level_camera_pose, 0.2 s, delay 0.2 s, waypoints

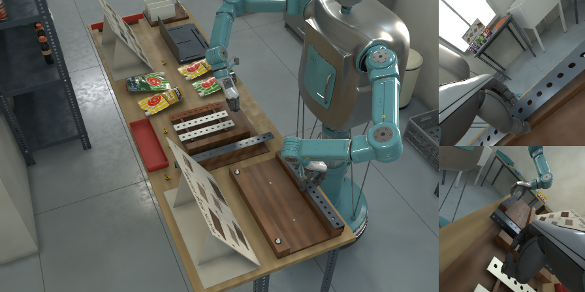R 11 1231 1460, 1 100 -3, 37 -3 -93, 5, tips 18 33 107, 18 62 108, 6 44 74. L 283 1277 1096, -8 100 0, -91 -7 -41, 39, tips 19 -7 125, 21 -61 125, 4 -61 125. Base. Camera 2178, -2 70 71, 100 3 0
R503808615501600497537497407005t500500500i500500500m500500500 L571819524492600500409493459039t500500500i500500500m500500500 B500500500

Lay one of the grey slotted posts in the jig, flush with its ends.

R503808615501600498536498407006t500499499m500500499 L571820524493600501409494459048t497511498m500502499
